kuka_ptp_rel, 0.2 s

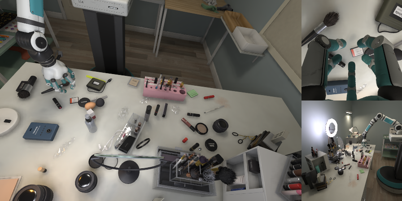R joints 6 52 93 10 40 -55, 611 -26 78, -6 11 -99, 75 66 3, 48, tips 0 -32 147, 31 -10 147, 18 26 147, -19 26 147, -30 -10 146. Torso joints 720. Base. Camera 1072 357 661, -60 8 -80, -6 99 14

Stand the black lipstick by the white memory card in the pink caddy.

PTP_REL {A1 1.86, A2 1.35, A3 -1.98, A4 -6.83, A5 -2.19, A6 -2.70}
GRIP(47.5)
